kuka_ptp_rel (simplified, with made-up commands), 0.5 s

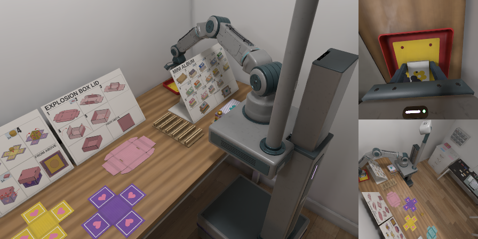R joints 21 73 19 61 -25 49 95, 701 -138 18, 0 0 -100, 100 -7 0, 63. Torso joints 597. Base. Camera -362 856 924, 57 -52 -63, -70 -71 -5

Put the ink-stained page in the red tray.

PTP_REL {A1 0.07, A2 -1.66, A3 0.11, A4 0.80, A5 0.42, A6 0.83, A7 -0.06}
GRIP(68.1)
